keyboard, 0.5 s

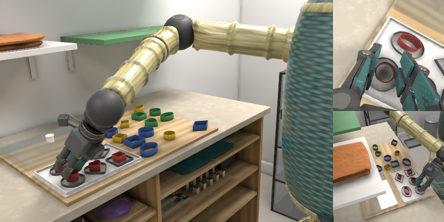R -276 401 799, -55 76 33, 50 -1 86, 35. Camera 469, -1 31 95, 100 4 0

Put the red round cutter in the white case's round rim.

> d1 f6 x5
